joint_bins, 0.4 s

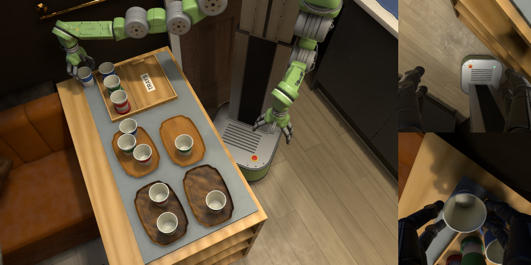R joints 62 55 20 18 143 113 -93, 376 -740 881, 0 0 -100, -99 10 0, 65, tips 18 -41 147, 18 40 146, -18 39 146, -18 -40 146. L joints -1 -60 88 88 113 157 -157, 337 193 896, 0 0 -100, 0 -100 0, 126, tips 18 74 147, 18 -74 147, -18 -74 147, -18 74 147. Torso joints 676. Base. Camera 1089 238 2048, -46 -24 -85, -42 91 -2

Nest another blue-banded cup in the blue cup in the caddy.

128 124 147 125 119 145 119 123 128 128 128 128 128 128 128 128 128 128 128 128 128 128 128 128 128 128 128 255 128 128 128 128 128 128 128 128 128 128 128 128 128 128 128 128
